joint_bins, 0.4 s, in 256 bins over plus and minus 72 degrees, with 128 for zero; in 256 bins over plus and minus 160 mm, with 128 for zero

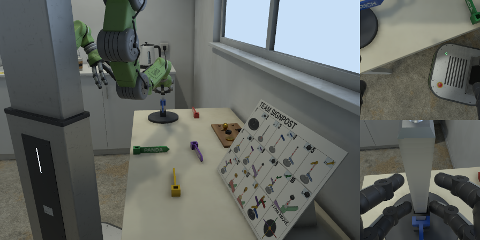R joints -12 -24 41 82 36 -56 79, 574 -27 170, 70 42 -58, 51 -86 0, 33, tips 19 -25 147, 18 24 147, -18 18 147, -18 -17 147. L joints 4 -53 56 119 92 -147 82, 301 86 255, 13 -50 -86, -98 -21 -3, 126, tips 18 74 147, 18 -74 147, -18 -74 147, -18 74 147. Torso joints 780. Base. Camera -703 -805 538, 83 44 -34, 47 -88 0

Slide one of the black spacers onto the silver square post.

128 131 122 123 129 137 121 66 128 128 128 128 128 128 128 128 128 128 128 128 128 128 128 128 128 128 128 255 128 128 128 128 128 128 128 128 128 128 128 128 128 128 128 128
